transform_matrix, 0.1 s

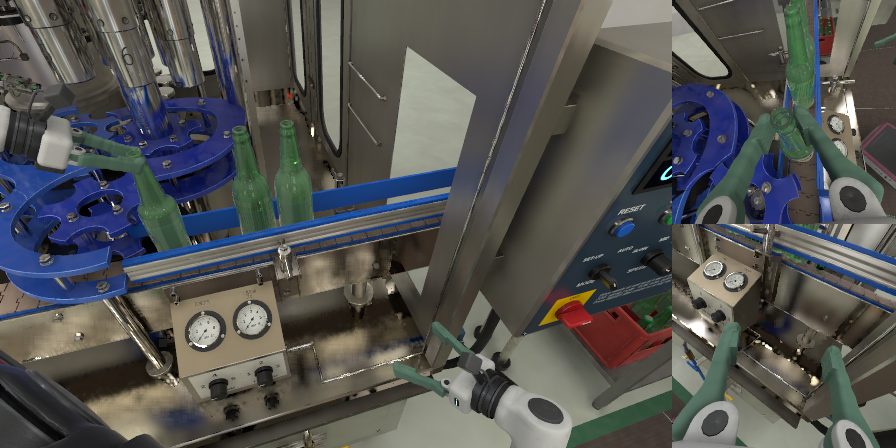R 474 58 981, 31 90 -29, 95 -32 0, 100. L 408 592 1259, 71 -41 -58, -50 -86 -1, 24. Head 29 43. Camera 124 41 1591, 64 35 -68, 48 -88 0
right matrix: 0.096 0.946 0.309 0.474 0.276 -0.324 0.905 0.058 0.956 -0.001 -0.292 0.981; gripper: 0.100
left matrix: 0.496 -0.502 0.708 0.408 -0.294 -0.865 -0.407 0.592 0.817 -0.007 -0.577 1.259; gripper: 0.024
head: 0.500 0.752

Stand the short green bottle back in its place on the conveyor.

right matrix: 0.095 0.946 0.309 0.474 0.275 -0.324 0.905 0.057 0.957 -0.001 -0.291 0.981
left matrix: 0.497 -0.502 0.708 0.407 -0.293 -0.865 -0.408 0.591 0.817 -0.004 -0.577 1.260; gripper: 0.052
head: 0.501 0.751
